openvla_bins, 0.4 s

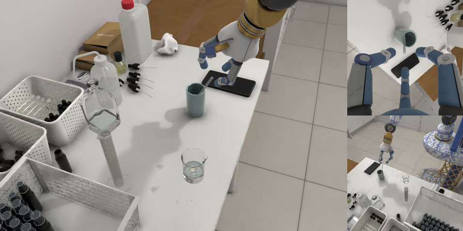R 103 -106 754, -32 45 83, -10 -89 45, 45, tips 0 -29 147, 27 16 147, -27 16 147. Camera 628, -5 -71 -71

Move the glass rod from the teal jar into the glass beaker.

125 135 137 128 128 128 40 128 134 127 123 125 128 133 125 128
